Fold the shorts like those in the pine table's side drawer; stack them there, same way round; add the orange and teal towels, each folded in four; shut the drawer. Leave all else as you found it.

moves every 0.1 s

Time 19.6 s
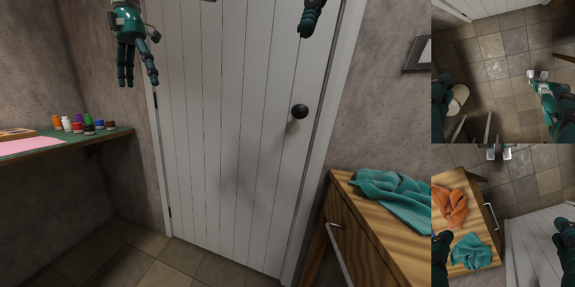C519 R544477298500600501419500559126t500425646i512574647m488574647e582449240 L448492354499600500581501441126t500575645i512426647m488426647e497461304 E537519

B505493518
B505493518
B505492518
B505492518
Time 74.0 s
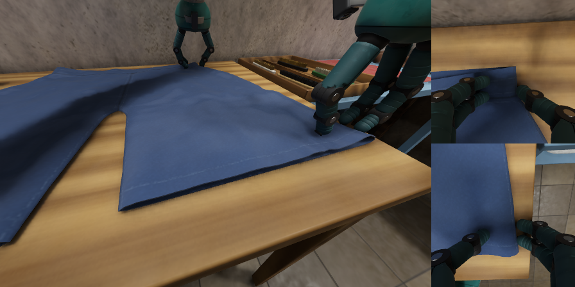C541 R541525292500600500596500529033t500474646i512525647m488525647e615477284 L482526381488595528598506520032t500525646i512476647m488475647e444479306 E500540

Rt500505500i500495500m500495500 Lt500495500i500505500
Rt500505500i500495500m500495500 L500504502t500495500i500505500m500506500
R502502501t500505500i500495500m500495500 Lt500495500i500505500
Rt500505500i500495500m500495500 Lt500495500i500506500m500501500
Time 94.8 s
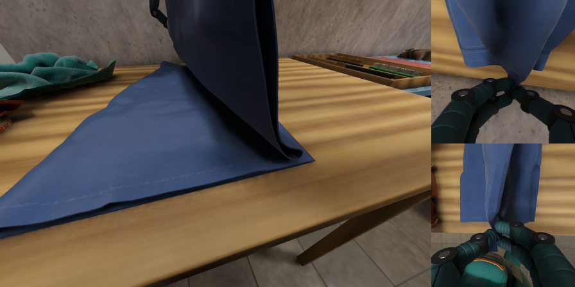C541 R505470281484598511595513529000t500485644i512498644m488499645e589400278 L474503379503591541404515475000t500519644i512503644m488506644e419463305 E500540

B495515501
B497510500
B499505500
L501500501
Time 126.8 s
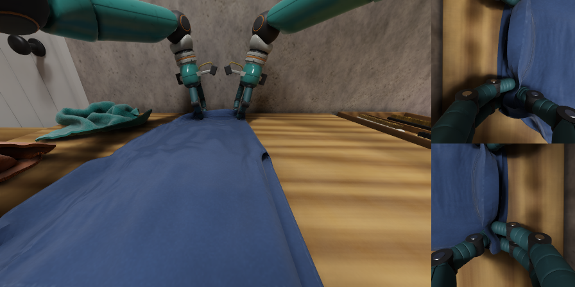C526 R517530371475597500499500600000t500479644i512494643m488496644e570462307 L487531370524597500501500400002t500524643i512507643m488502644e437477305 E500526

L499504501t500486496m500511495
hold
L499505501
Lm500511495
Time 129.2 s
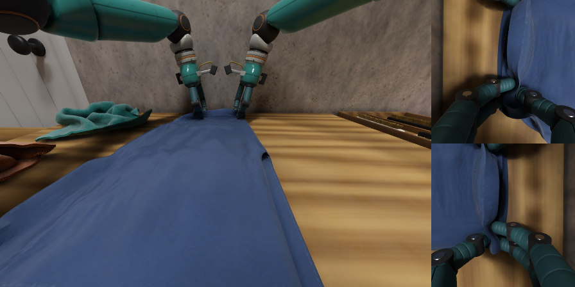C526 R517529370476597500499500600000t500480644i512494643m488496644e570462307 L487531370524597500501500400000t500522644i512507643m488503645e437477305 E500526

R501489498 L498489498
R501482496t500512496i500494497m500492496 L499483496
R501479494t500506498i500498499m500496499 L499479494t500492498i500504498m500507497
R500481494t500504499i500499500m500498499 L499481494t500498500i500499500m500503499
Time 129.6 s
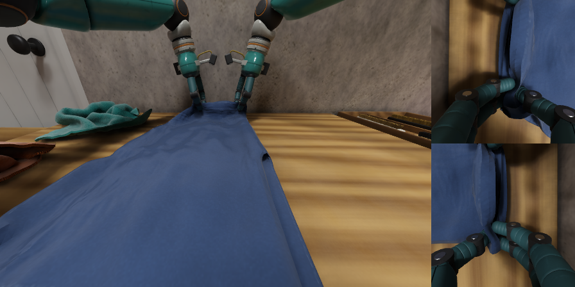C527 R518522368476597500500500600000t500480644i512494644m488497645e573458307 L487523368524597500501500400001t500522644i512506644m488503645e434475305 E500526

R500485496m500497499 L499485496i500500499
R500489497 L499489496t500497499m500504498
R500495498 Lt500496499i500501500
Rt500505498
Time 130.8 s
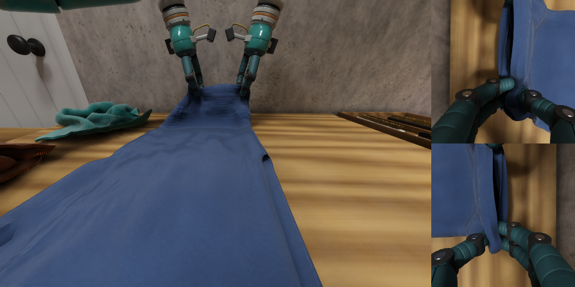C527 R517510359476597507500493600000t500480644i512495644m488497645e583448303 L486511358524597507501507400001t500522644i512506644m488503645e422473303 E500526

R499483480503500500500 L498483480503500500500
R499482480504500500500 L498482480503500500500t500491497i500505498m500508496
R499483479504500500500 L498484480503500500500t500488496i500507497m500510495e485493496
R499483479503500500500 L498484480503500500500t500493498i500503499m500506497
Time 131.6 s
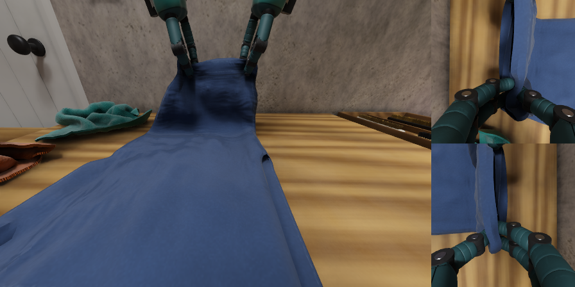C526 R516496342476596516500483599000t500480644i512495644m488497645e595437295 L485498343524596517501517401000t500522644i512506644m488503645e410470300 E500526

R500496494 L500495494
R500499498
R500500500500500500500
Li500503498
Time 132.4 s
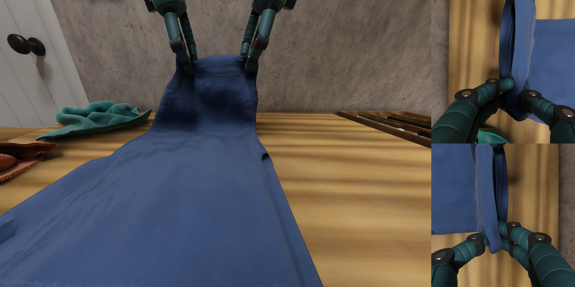C527 R516496341476596516500483599000t500480644i512495644m488497645e595436294 L485497342524596517500517401000t500522644i512506644m488503646e410469299 E500526

B464502499
B452503499
B444503500
B440503500
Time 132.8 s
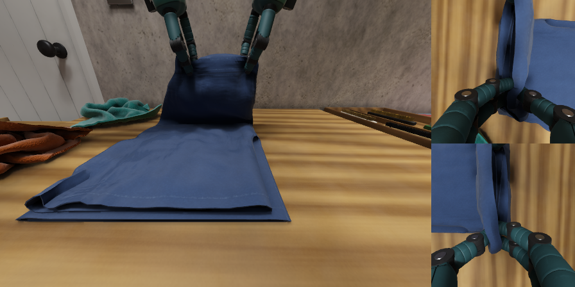C527 R516495341476596517500483599000t500480644i512495644m488497645e596436297 L485497342524595517500518402000t500522644i512506644m488503646e410469303 E500526

B439504499
B442504499
L499500500 B449503500
B458502500
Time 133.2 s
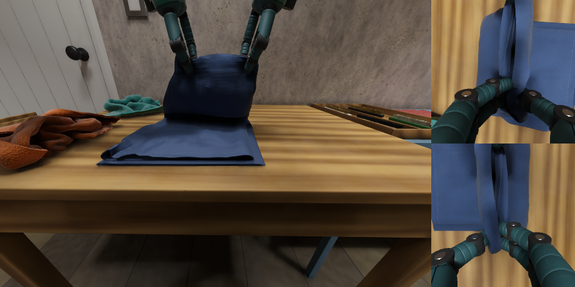C526 R516495341476596517500483598000t500480644i512495644m488497645e596436297 L485497342524595518500518402000t500522644i512506644m488503646e410470302 E500526

B470501500
B484501499
hold
hold
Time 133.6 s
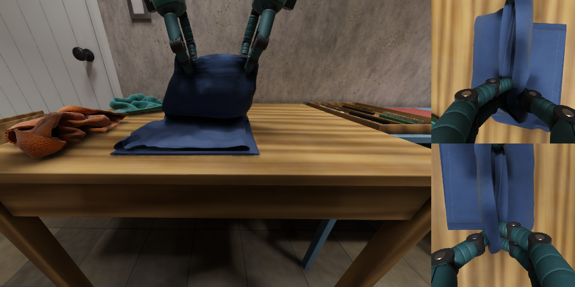C526 R516495341476596517500483598000t500480644i512495644m488497645e595436294 L485497342524595517500518402001t500522644i512506644m488503646e410470299 E500526

hold
hold
hold
hold
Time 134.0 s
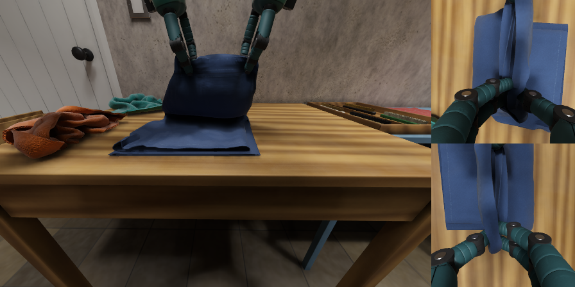C526 R516495341476596517500483599000t500480644i512495644m488497645e595436294 L485497342524595517500518402001t500522644i512506644m488503646e410469299 E500526

hold
hold
hold
hold
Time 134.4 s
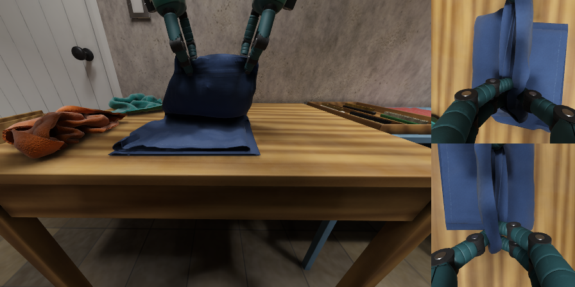C527 R516495341476596517500483599000t500480644i512495644m488497645e595436294 L485497342524595517500518402001t500522644i512506644m488503646e410469299 E500526

hold
hold
hold
hold
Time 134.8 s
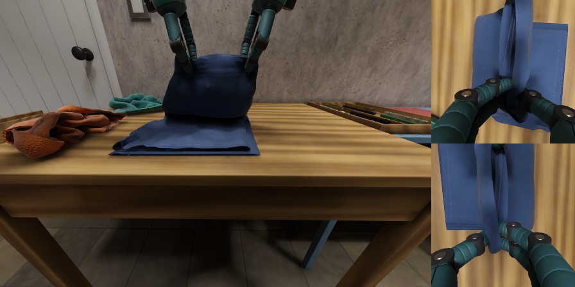C527 R516496341476596517500483599000t500480644i512495644m488497645e595436294 L485497342524595517500518402001t500522644i512506644m488503646e410469299 E500526

hold
hold
R500503496501500500500 L500503496501500500500
R499507491502500500500 L499507491502500500500
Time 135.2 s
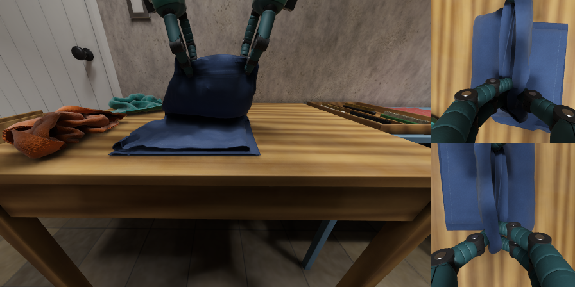C527 R516496340476595518500482598000t500480644i512495644m488497645e596436294 L485498340524595518500519402001t500522644i512506644m488503646e409470299 E500526

R499511485503500500500 L498511486503500500500
R498513481504499500500 L498513482504500500500
R498515479504499500500 L499515480504500500500
R499515479504500500500 L498515480504500500500
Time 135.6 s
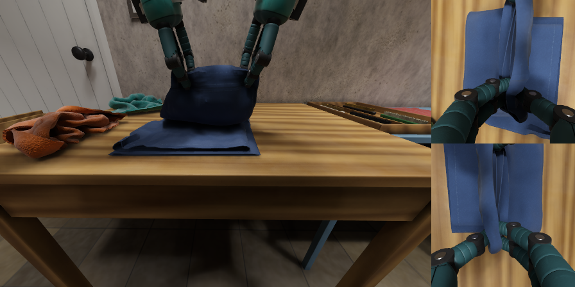C527 R516502332476594523499476597000t500480644i512495644m488497645e599437292 L484504333524594524500524403000t500522644i512506644m488503646e405474296 E500526

R499515480504500500500 L498515481504500500500
R498515480504500500500 L498515481503499500500
R498516479504500500500e504499498 L498516480504499500500
R498515479504500500500 L499515480504500500500
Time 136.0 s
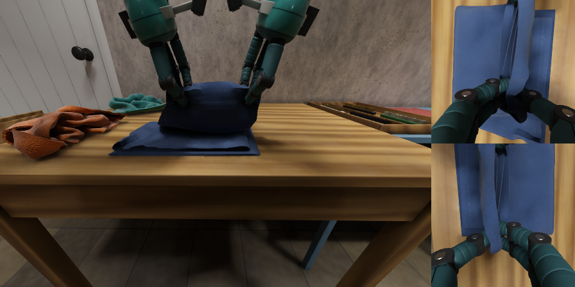C527 R515509324476593529499470595000t500480644i512495644m488497645e601438291 L484511325524592530501530405000t500522644i512506644m488503646e400478293 E500526

R499514480504500500500 L499515480504500500500
R499515480504500500500 L498515480504500500500
R498515479505499500500 L498515480504500500500
R498515479505499500500 L498515480504500500500
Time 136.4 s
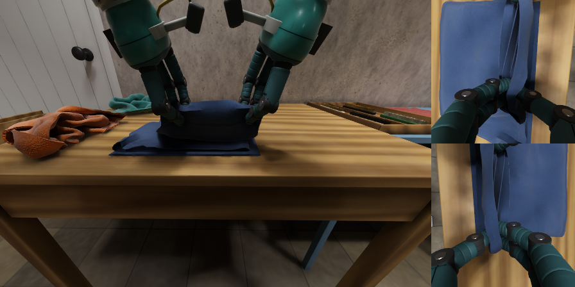C527 R514516315475590535499463593000t500480644i512495644m488497645e601440292 L483517316524590536501536407000t500522644i512506644m488503646e397482290 E500526

R498515479503500500500 L498516481504500500500
R498515480502500500500 L499515482503500500500
R499513484502500500500 L499512484
R499509489e495504504 L499508489501500500500
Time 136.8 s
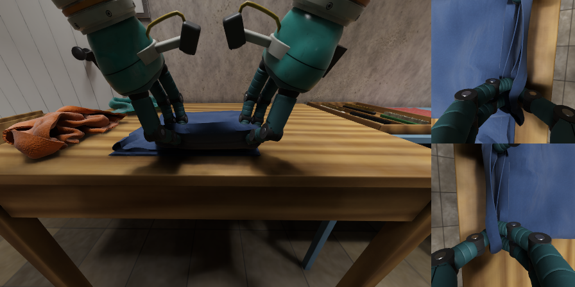C527 R514521308475589539499460592000t500480644i512495644m488497645e599445295 L483523309524589539501540408001t500522644i512506644m488503646e396487288 E500526

L500505494
hold
R500500500
hold
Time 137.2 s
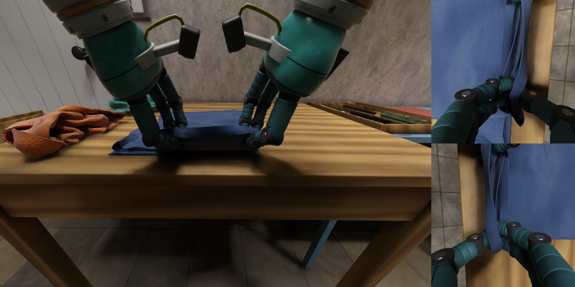C527 R514522307475589539499460592000t500480644i512495644m488497645e598444295 L483523308524589540501541409001t500522644i512506644m488503646e396488288 E500526

Ri500497498m500494497 Li500503499m500506497
R500501499t500504499i500505500m500502499 L500501499t500496499i500495501m500498499
R500503499499500500500t500498500i500519502m500517501 L500503499499500500500t500501501i500480503m500483501
R500504499t500494501i500525502m500526501 L499504499498500500500t500504501i500474502m500480500
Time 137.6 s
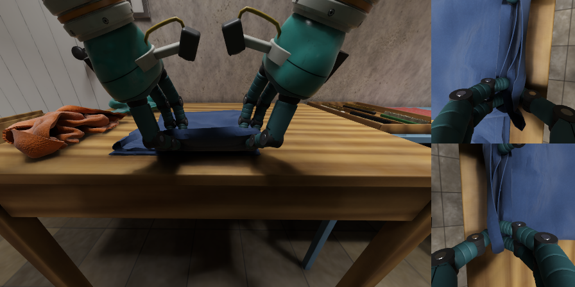C527 R514523307475589538499460592009t500480644i512505645m488506646e598445296 L483524308524589539501540408010t500522645i512496645m488494646e396488288 E500526

R500503500498500500500t500492502i500522502m500525501 L499503499498500500500t500506501i500477501m500475500
R500503500i500517501m500520500 L500503500t500504501i500477501m500479500
R500503499498500500500t500498500m500508500 L500503499498500500500i500485500m500489500
R500502495496500500500i500505500m500501500 L500503495496500500500i500491500m500497500e500498500
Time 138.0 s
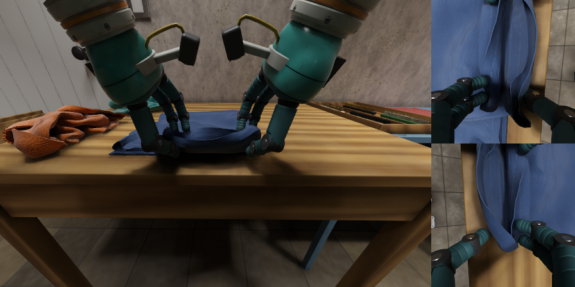C527 R514524306475590535499463593036t500473645i512524646m488528646e598446296 L483525307524590536501537407038t500527646i512471646m488472646e396489288 E500526

R500502491494500500500 L500502491494500500500i500500501m500502501e500496501
R500502489493500500500 L500502489492500500500t500497499i500502500m500501500
R500502489492500500500 L500502489492500500500t500492498i500506499m500504499
R500501490492500500500i500502500 L500502489493500500500t500489497i500508498m500507498
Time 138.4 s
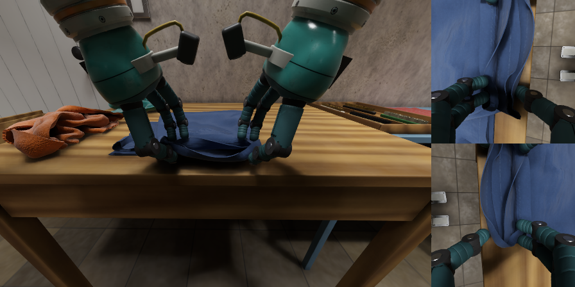C527 R514525301475594525499473596035t500474645i512525646m488526646e598445295 L483526302524593526501527404030t500522645i512474646m488475646e396488288 E500526

R500502489492500500500 L499502488492500501500t500493498i500506499m500505499
R500502489493500500500 L499502488492500500500t500497500i500503500
R500502489493500500500i500500501 L500502489493500500500t500501501i500500501m500500501
R500502489492500500500 L500502489493500500500t500509502i500496501m500496501
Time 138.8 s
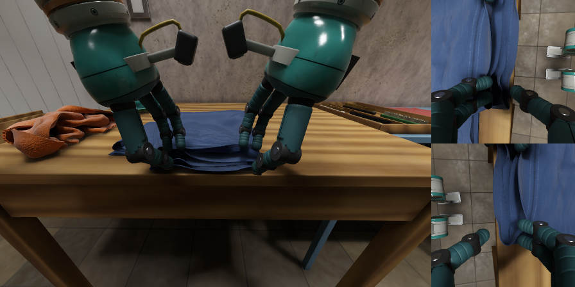C527 R514526296476596515499484599035t500474645i512526647m488526646e599445295 L483527297524596516501516401023t500518644i512478646m488478646e396489288 E500526

R500500490493500500500i500499500 L500500490493500500500i500496501m500495501
R501492493495500500500 L499493493494500500500t500507501m500495501
R502483497497500500500 L498484496m500498501
R502479499498500500500e504483492 L498478498498500500500
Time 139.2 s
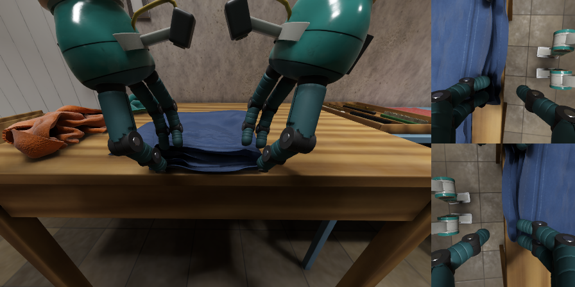C527 R514521294476597509499491600035t500474645i512525647m488526646e600443294 L482523294524597509501509400035t500526645i512475646m488474647e396487288 E500526

R502479499 L498478498m500501500
R502479499498500500500 L498478499499500500500
R502480499 L498479499498500500500
R501487500 L499487499
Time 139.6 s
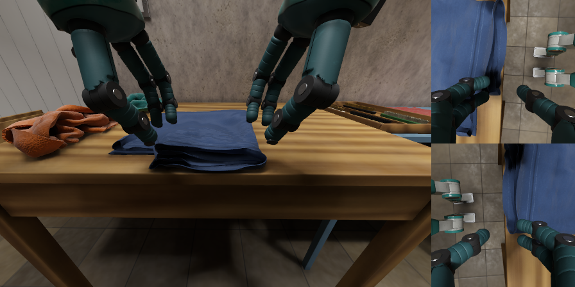C527 R515512293475597507499493600035t500474645i512525647m488526646e602437291 L481513294524597507501507400035t500526645i512475646m488474647e396481290 E500526

hold
hold
hold
hold
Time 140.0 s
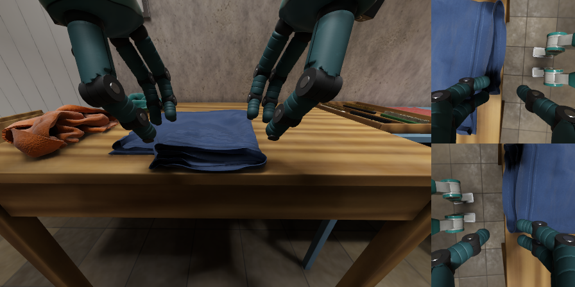C527 R515512293475597507499493600035t500474645i512525647m488526646e602436290 L481513293524597507501507400035t500526645i512475646m488474647e396480291 E500526

R497495506499500501500t500495500i500505500m500504500 L496497508t500505500i500495500m500496500
R493488513499500502500t500487500i500514500m500513500 L490494517500500501500t500513500i500487500m500488500
R489481521499500504500t500481500i500519500m500519500 L483491527499500502500
R486476527499500505500 L479489533498500502500
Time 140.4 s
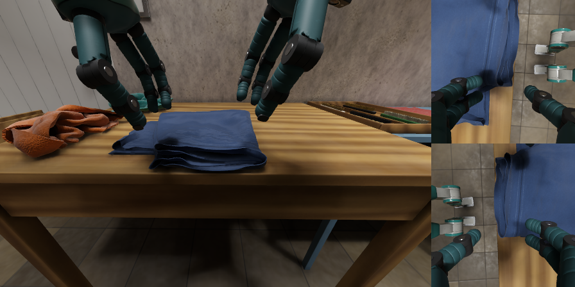C527 R511505300471596505499494600064t500459645i512540647m488540647e602436290 L476510302523597506501506400056t500538645i512464646m488464647e394478289 E500526

R485474530499500505500i500509500 L477488536
R484473530498500505500 L477488537499500501500
R484474529498499506500e491495504 L477487537499500502500
R484474530499500506500e490496505 L477487537498500502500
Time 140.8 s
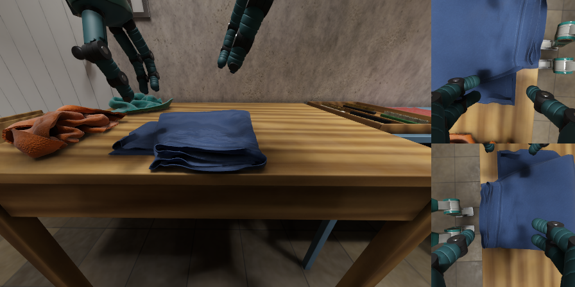C527 R504494312464593502499497600074t500454645i512545647m488545646e599435292 L466505318521598503501503400060t500539645i512462646m488463647e390474287 E500526

R485474530499500506500 L477487537498500502500
R485474530499500505500 L478488537499500502500
R485473530499500505500 L478488536499500502500e503484504
R485474528499500505500 L478488535499500502500e503479504
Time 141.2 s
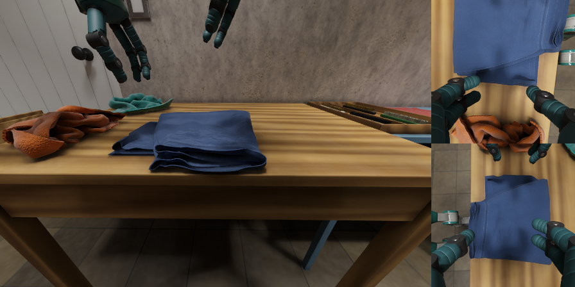C527 R497482325457590500499499600074t500454645i512545647m488545646e593435295 L456500333519598500500500400060t500539645i512462646m488463647e391469288 E500526

R488479523499500505500 L482489529e504484504
R491485516499500504500 L487492521500499501500
R495493509 L493497511
hold
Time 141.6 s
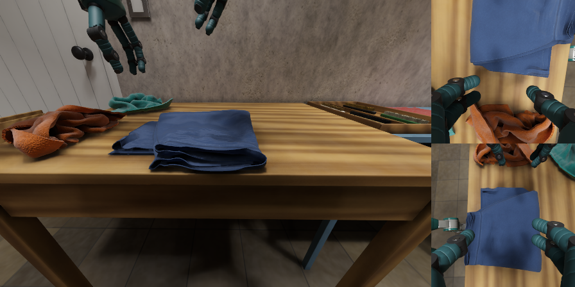C527 R494477331453588499499501600074t500454645i512545647m488545646e588435297 L451497341518598500501500400060t500539645i512462646m488463647e392465289 E500526

hold
hold
R504505504500500498500t500506500i500495500m500495500 L503502503500501500500
R508512509500500496500 L506506506
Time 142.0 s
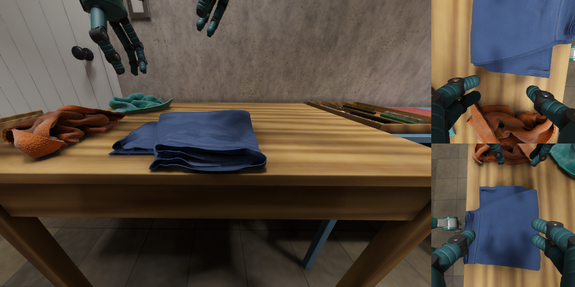C526 R495478332455589499499500600070t500457645i512543647m488543646e588435297 L452498342518598500500500400060t500539645i512462646m488463647e393465290 E500526

R513520514500501495500i500495500m500495500 L509511509499501501500
R517525517500501493500t500501500i500499500m500499500e497504503 L510513512
R519527519500501492500t500506500i500495500m500495500 L512514513499501501500
R518527519500501492500t500502500i500497500m500497500 L511514513499501501500
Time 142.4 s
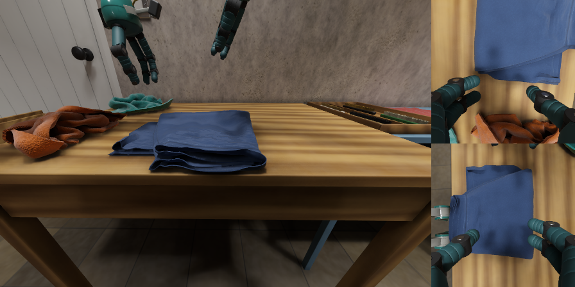C527 R502489340464593500500500600060t500462645i512539647m488539646e587438299 L456504346516599498499498400060t500539645i512462646m488463647e398467294 E500526

R519529519499501492500t500505500i500495500m500495500 L511515513499501501500
R518528519499501492500t500499500i500500499m500500501 L511514513499501501500
R516528518499501492500i500501500m500501500 L512514513499502501500
R515529518499501492500m500501500 L512514513
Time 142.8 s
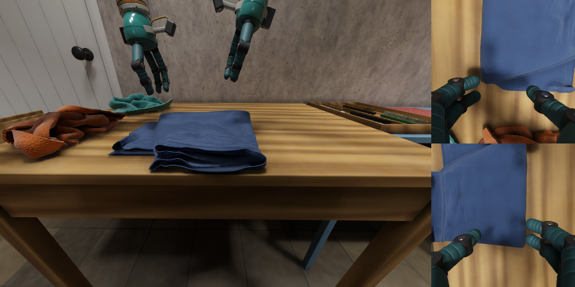C527 R510502348475597498502502600059t500462645i512538647m488538647e584443301 L461510352515599496497496400060t500539645i512462646m488463647e406469298 E500526

R513531518499501492500 L511515513499501501500
R511531517498502493500e484512508 L511514512
R508526513497501494500e485508505 L509511510500501501500
R505518509498501496500e488509505 L506508507
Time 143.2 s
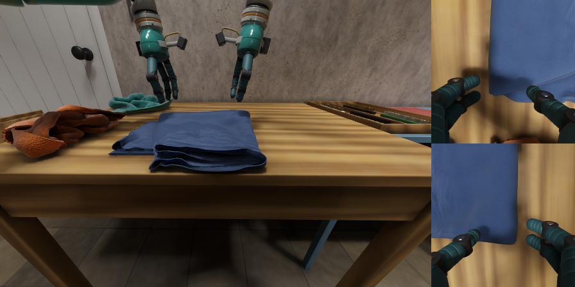C527 R514513354484599495504505600059t500462645i512538647m488538647e577448304 L465515357513599494496495400060t500539645i512462646m488463647e413471301 E500526

R502509504e495504502
R501504501500500499500e498502501 L501502501
L500500500500500500500
L500500500
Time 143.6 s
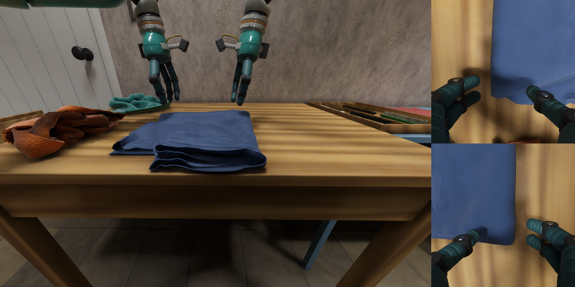C527 R515515355486599495504505600059t500462645i512538647m488538647e576449305 L465516357513599494496495400060t500539645i512462646m488463647e414471301 E500526

R500501500 L500500500
R500503500 L501503500
R500507500 L501507500
R499511500 L501512500
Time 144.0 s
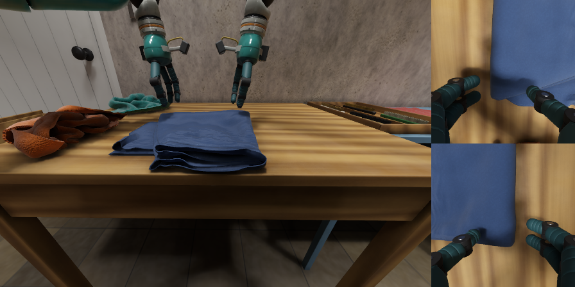C527 R515517355486599495504505600059t500462645i512538647m488538647e576450305 L466518357513599494496495400060t500539645i512462646m488463647e415472301 E500526

R500514500 L501515499
R500515499 L501516499
R500515499 L502515500
R500515500 L502515500
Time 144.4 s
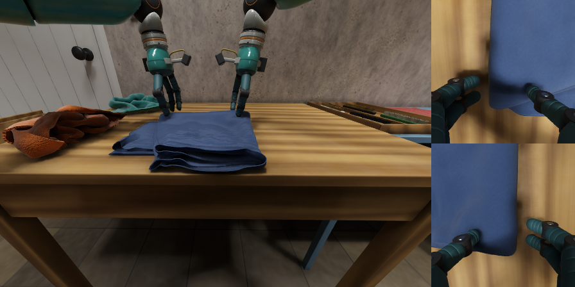C527 R514523355486599495504505600059t500462645i512538647m488538647e576453305 L466525357513599494496495400060t500539645i512462646m488463647e415475301 E500526

R500515500 L501515499
R500513500 L501513499
R500509500 L501509500
L500504500
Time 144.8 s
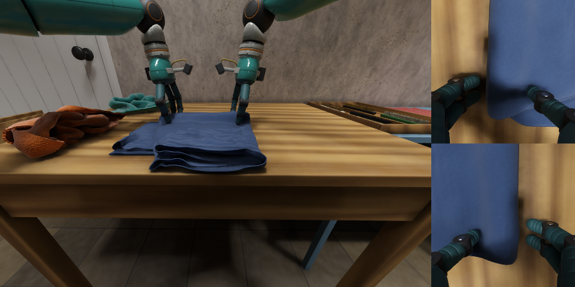C527 R515528355486599495504505600059t500462645i512538647m488538647e576456306 L467529357513599494496495400060t500539645i512462646m488463647e415478300 E500526

hold
L500500500
Rt500499501
R500501500
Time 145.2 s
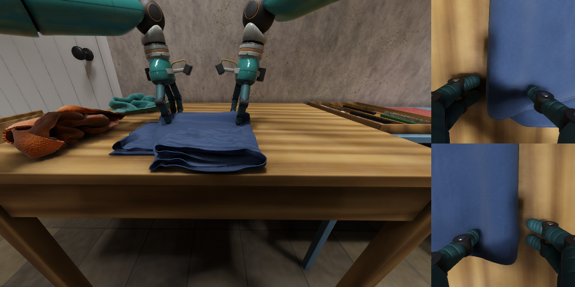C527 R515528355486599495504505600060t500461646i512538647m488538647e576456306 L467529357513599494496495400060t500539645i512462646m488463647e415478300 E500526

R500502500 L500501500
R500503499t500499500 L501503500
R499503499 L501504499
L500504499
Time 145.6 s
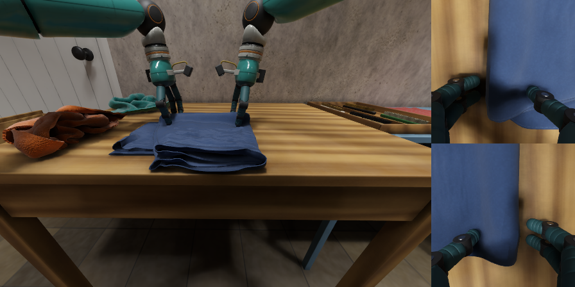C527 R514529355486599495504505600060t500461646i512538647m488538647e576457306 L467530357513599494496495400059t500539645i512462646m488463647e415479300 E500526

R500502500 L500503500
R500502500 L500503500
R500503500 L501503500
Rt500498500 Lt500501501m500499500
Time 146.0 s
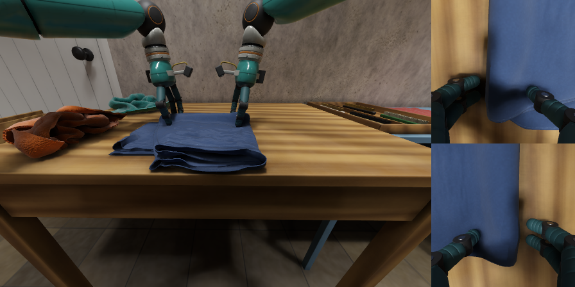C526 R515529355486599495504505600059t500461646i512538647m488538646e576457306 L467531357513599494496495400059t500539645i512462646m488463647e415479300 E500526

R499503500 L500504500
hold
hold
hold
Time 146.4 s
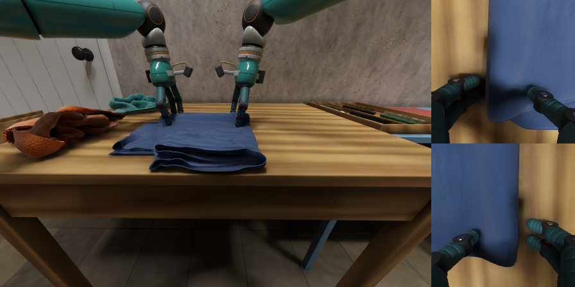C526 R514529355486599495504505600060t500461645i512538647m488538646e575457306 L467531357513599494496495400059t500539646i512462646m488463647e415479300 E500526

Rt500498500
hold
Rm500501501 Lm500498500
hold
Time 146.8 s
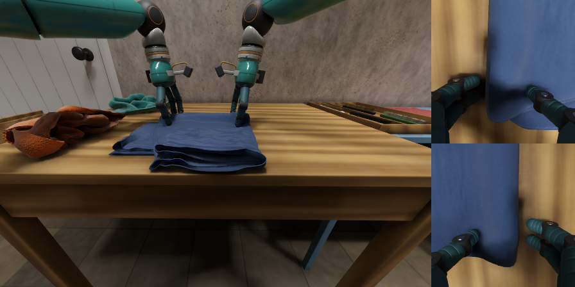C526 R514529355486599496504505600060t500461645i512538647m488538646e575457306 L467531357513599494496495400059t500539646i512462646m488462647e415479300 E500526

hold
Lt500502500
Rt500504500i500495500m500495500 Lt500495500i500505500m500505500
Rt500505500 L501503500
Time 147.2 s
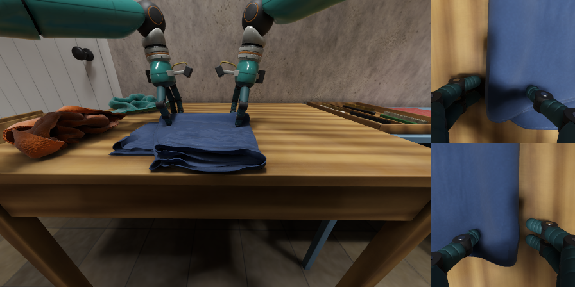C526 R514529355486599496504505600057t500462645i512536647m488537647e575457306 L467531357513599494496495400057t500538646i512464646m488463647e415479300 E500526

Ri500495500m500495500
Rt500505500i500495500m500495500 Lt500495500i500505500m500505500
Ri500495500m500495500 L500503501t500495500m500505500
Rt500505500i500495500m500495500 Lt500495500i500504500m500505500
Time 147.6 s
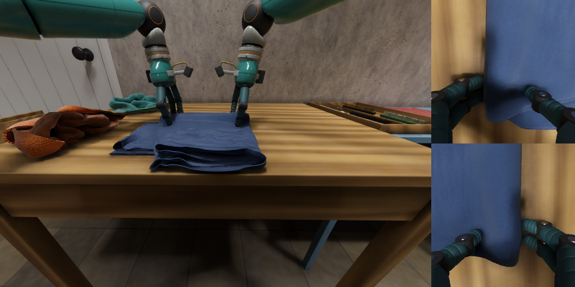C526 R514529355486599495504505600050t500465645i512530647m488533647e575457306 L467531357513599494495494400050t500536646i512469646m488469647e415479301 E500526

Rt500505500i500494500m500495500 Lt500499500i500504500m500505500
Rt500505500i500494500m500495500 Li500504500m500505500
Rt500505500i500494500m500495500 Li500504500m500505500
Rt500501500i500494500m500495500 Lt500499500i500504500m500505500
